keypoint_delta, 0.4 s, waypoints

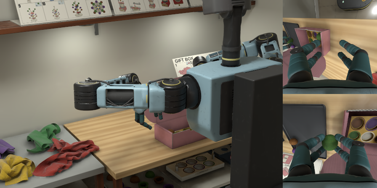R 285 701 1840, 15 98 14, -84 20 -51, 22, tips 19 -19 130, 19 19 130, -19 19 130, -19 -19 130. L 26 673 1621, 42 87 26, -75 50 -44, 46, tips 18 31 131, 19 -31 131, -19 -31 131, -19 30 131. Base. Camera 827, -1 32 95, 100 3 0

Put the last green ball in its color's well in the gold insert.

R386509454500496503525495518t500505498i500491497m500491497r500509497 L499500499496503498503498502t500500500i500500500m500499500r500500500 B500500500
